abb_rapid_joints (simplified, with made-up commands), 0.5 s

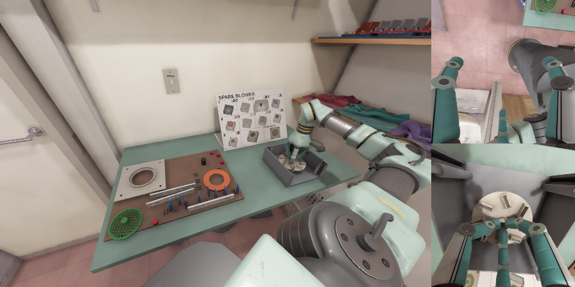R joints 106 107 -99 91 -135 120 80, 224 -678 68, -1 1 -100, 73 69 0, 12, tips 0 -14 145, 13 6 146, -12 7 145. L joints 131 54 -84 116 -108 147 -65, 319 265 347, 0 0 -100, 22 -98 0, 142, tips 0 82 147, 71 -41 147, -71 -41 147. Torso joints 329. Base. Head -42 36. Camera 88 -60 529, 60 -54 -59, -67 -74 0
T_ROB_R: MoveAbsJ [105.8,106.8,-98.9,91.0,-135.1,120.0,79.9], v10, fine, tool0;
T_ROB_R: g_MoveTo 12.4;
T_ROB_R: Set_thumb [0.0,-14.1,145.0];
T_ROB_R: Set_index [13.3,6.4,145.7];
T_ROB_R: Set_middle [-11.9,7.1,145.3];
T_ROB_L: MoveAbsJ [131.0,54.4,-84.0,116.4,-107.8,146.8,-65.0], v10, fine, tool0;
T_ROB_L: g_MoveTo 142.1;
T_ROB_L: Set_thumb [0.0,82.0,146.6];
T_ROB_L: Set_index [71.1,-41.0,146.5];
T_ROB_L: Set_middle [-71.1,-41.0,146.5];
Set_torso [329.1];
Set_base [0.0,0.0,0.0];
Set_head [-41.9,36.0];

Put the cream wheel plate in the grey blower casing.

T_ROB_R: MoveAbsJ [106.7,107.1,-102.0,91.0,-133.5,116.7,81.7], v30, fine, tool0;
T_ROB_R: g_MoveTo 10.5;
T_ROB_R: Set_thumb [0.0,5.9,133.0];
T_ROB_R: Set_index [-15.2,-8.2,124.4];
T_ROB_R: Set_middle [14.6,-8.1,124.4];
Set_base [0.0,0.2,0.0];
